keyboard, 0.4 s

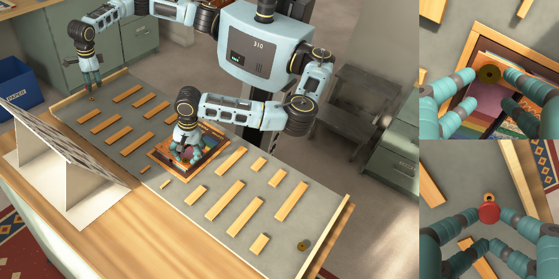R -400 781 1036, 0 100 0, -44 0 90, 18, tips 18 -17 131, 19 18 131, -19 6 127, -19 -6 127. L -22 793 705, 1 100 0, -97 1 23, 28, tips 19 22 131, 19 -22 131, -19 -22 131, -19 21 131. Base. Camera 862, 5 71 70, 100 -6 0

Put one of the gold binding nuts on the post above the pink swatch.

R> x15 L> a15 f1 s6 q47 x1
